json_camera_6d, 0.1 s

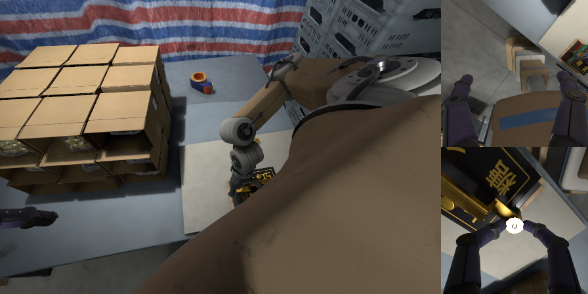R 67 154 658, 0 56 83, -65 63 -43, 22, tips 0 -19 146, 0 19 146. L -265 132 183, 0 56 83, 67 -62 42, 126, tips 0 75 146, 0 -74 147. Base. Head -48 56. Camera 774, 0 -56 -83
{"right": {"position": [0.067, 0.154, 0.658], "rotation": [0.763, 0.539, -0.357, -0.646, 0.633, -0.426], "gripper": 0.022, "thumb": [0.000, -0.019, 0.146], "index": [0.000, 0.019, 0.146]}, "left": {"position": [-0.265, 0.132, 0.183], "rotation": [-0.744, -0.554, 0.373, 0.668, -0.617, 0.416], "gripper": 0.126, "thumb": [0.000, 0.075, 0.146], "index": [0.000, -0.074, 0.147]}, "base": [0.000, 0.000, 0.000], "head": [-0.839, 0.977]}

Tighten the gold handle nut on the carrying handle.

{"right": {"position": [0.067, 0.153, 0.657], "rotation": [0.923, 0.322, -0.211, -0.385, 0.766, -0.516], "gripper": 0.027, "thumb": [0.000, -0.022, 0.145], "index": [0.000, 0.022, 0.146]}, "left": {"position": [-0.264, 0.132, 0.184], "rotation": [-0.744, -0.554, 0.373, 0.668, -0.617, 0.415], "gripper": 0.126, "thumb": [0.000, 0.075, 0.146], "index": [0.000, -0.074, 0.147]}, "base": [0.000, 0.000, 0.000], "head": [-0.838, 0.977]}
